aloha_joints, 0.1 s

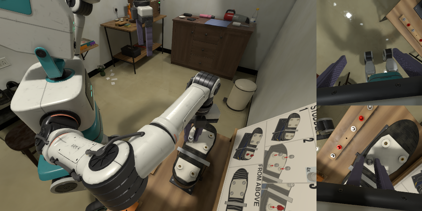R joints 131 49 -123 88 -64 91 141, 485 -323 170, 0 0 -100, 94 -33 0, 28. L joints 154 4 -134 58 -22 105 -143, 433 81 387, 0 0 -100, 0 -100 0, 128. Torso joints 204. Base. Camera 251 -575 660, 25 67 -70, 93 -36 0
[2.683, 0.061, -2.331, 1.005, -0.379, 1.829, -2.498, 1.00, 2.294, 0.854, -2.150, 1.534, -1.121, 1.593, 2.455, 0.22, 0.204, 0.000, 0.000, 0.000]

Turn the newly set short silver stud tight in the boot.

[2.683, 0.061, -2.331, 1.005, -0.379, 1.829, -2.498, 1.00, 2.257, 0.869, -2.091, 1.534, -1.150, 1.620, 2.066, 0.22, 0.204, 0.000, 0.000, 0.000]
